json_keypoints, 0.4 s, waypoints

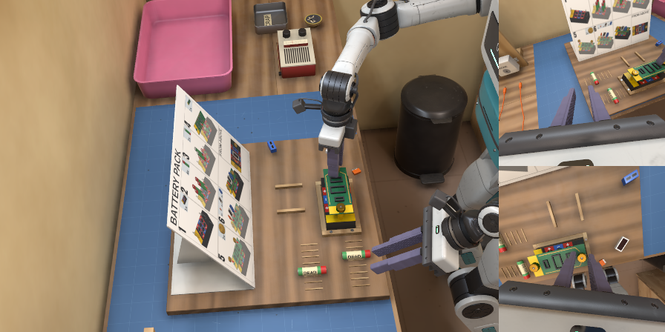R 488 26 115, 0 0 -100, -36 -93 0, 28. L 435 346 193, 73 -16 -67, -21 -98 0, 30. Base. Camera 606 1026 1266, 6 -66 -75, -100 1 -9
{"right": {"points": [487.9, 26.4, 234.9, 496.7, 48.4, 114.8, 479.5, 3.4, 115.0]}, "left": {"points": [348.2, 364.8, 273.5, 430.1, 321.8, 193.1, 440.6, 370.3, 193.2]}, "base": [0.0, 0.0, 0.000]}

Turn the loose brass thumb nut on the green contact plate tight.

{"right": {"points": [487.9, 27.0, 235.8, 474.4, 46.7, 115.8, 501.0, 6.5, 115.8]}, "left": {"points": [348.6, 364.7, 273.8, 430.2, 321.8, 193.0, 440.8, 370.4, 193.2]}, "base": [-0.2, 0.0, 0.000]}
